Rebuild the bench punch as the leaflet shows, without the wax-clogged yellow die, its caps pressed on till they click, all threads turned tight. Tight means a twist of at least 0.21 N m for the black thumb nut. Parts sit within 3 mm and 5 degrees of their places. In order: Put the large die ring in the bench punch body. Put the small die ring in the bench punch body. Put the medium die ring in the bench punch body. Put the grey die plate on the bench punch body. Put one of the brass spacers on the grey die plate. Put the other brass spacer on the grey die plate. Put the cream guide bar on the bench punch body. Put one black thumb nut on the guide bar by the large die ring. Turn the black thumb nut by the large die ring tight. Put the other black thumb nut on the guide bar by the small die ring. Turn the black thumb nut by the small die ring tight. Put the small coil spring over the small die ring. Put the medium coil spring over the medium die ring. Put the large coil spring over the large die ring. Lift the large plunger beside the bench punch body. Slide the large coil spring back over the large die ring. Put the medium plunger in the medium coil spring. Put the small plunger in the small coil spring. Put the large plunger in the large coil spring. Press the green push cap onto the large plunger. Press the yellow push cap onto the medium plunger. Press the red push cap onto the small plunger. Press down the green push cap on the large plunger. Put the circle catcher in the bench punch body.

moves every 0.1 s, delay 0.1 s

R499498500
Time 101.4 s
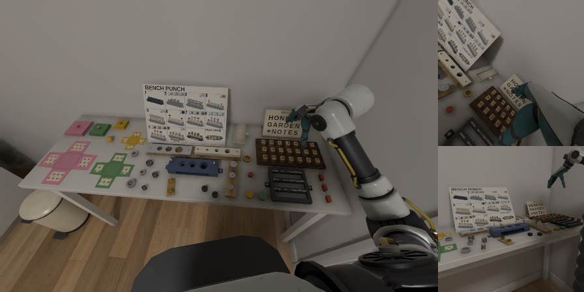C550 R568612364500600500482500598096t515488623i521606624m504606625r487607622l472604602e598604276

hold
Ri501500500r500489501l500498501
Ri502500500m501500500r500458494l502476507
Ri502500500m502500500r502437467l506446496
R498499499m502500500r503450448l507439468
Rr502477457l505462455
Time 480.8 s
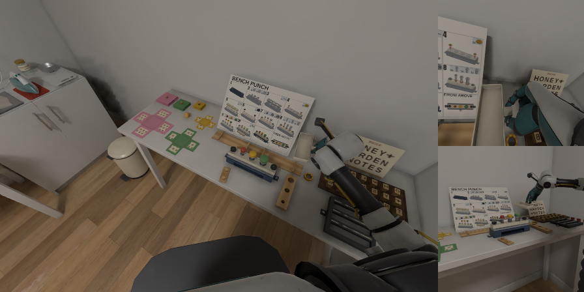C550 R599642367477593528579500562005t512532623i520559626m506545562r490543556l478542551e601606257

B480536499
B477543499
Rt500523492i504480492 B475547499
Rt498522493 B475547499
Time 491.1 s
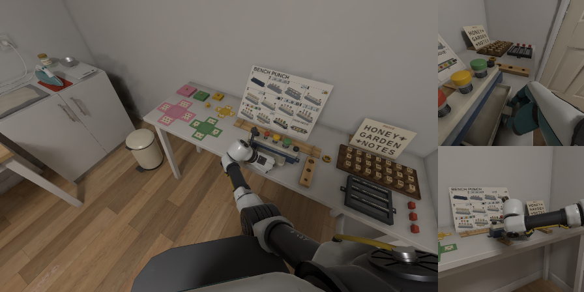C550 R556674373530584546586497449006t516531624i516560625m506545562r490543556l478542551e526621286

R510498517
R510498517
R510498517
R508498514t502515495i503484494
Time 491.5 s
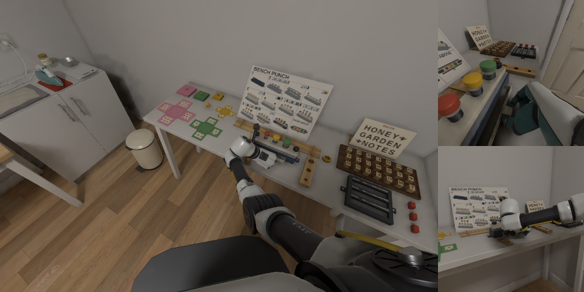C550 R560674379530583546586497449006t516531624i516560625m506545562r490543556l478542551e528618292

R506498511t501509498i501490497
R504498506
R502498503
Rt502511497
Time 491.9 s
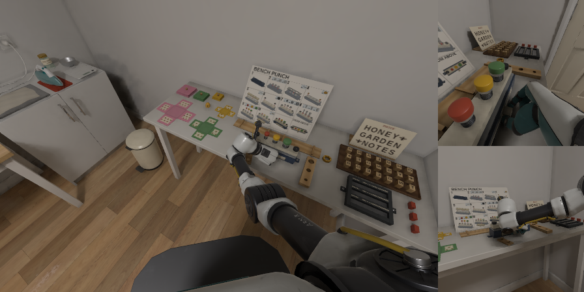C550 R562674383530584546586497448008t516530624i516560625m506545562r490543556l478542551e529614297

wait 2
Rt501505499i501495499
Rt500499500i500499500
Rt500498500i500502500
Rt500496500i499504500
Rt500493500i499509499m500500502r500499502l500499501
R499497498t500495500m500497504r500496504l501497503
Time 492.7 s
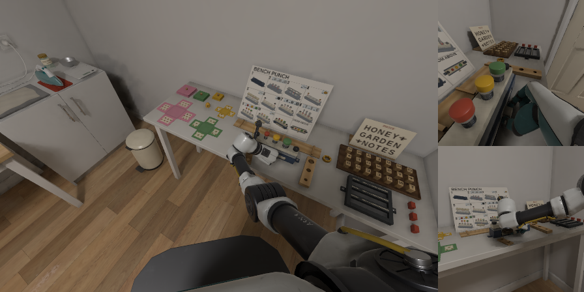C550 R562674383530584546586497449011t515528624i515563626m506545562r490543556l478542551e529614298

R496494493t500499500i500504500m500499507r500499505l501498505
R492491487m500500504r500499503
R490487483m500501505r500501505l500500502
R490483482t499495500i500504500m500500505l500500503
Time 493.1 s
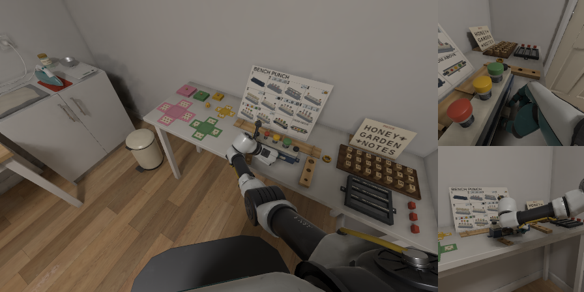C550 R561673381530584546586498449018t515524624i515570626m506543568r490541561l479539555e529616295

R490476482m500500505
R490469483t500496500m500500502r500500502l500500503
R491462484m500500501
R491461486r500499501
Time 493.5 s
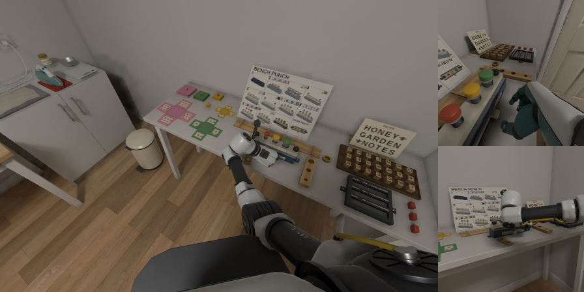C550 R558665375530584546586498449024t515520624i515574626m506543573r490541565l478539558e527621287

R493467488r500499501
R495475491
R497486495
hold
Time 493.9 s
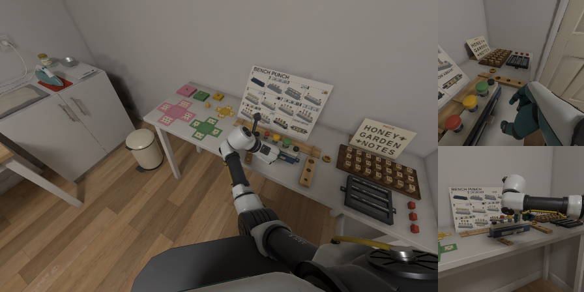C550 R555653371530584546586498449024t515519624i515574626m506543574r490540566l478539559e525623283

R499498499
hold
R499498499
hold
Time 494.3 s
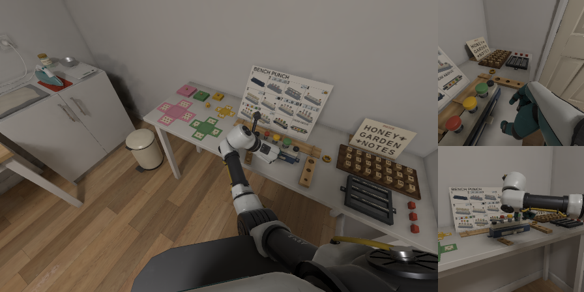C550 R555652370530584546586498449024t515519624i515574626m506543574r490540566l478539559e524623283

hold
hold
hold
hold
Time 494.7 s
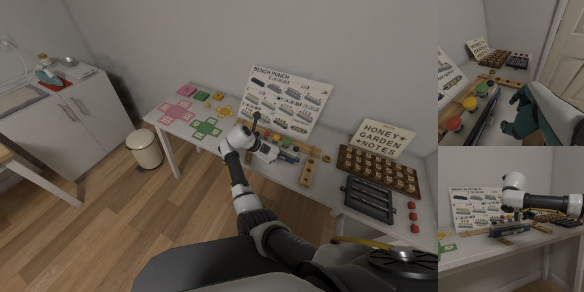C550 R555651370530584546586497449024t515519624i515574626m506543574r490540566l478539559e524623283

done
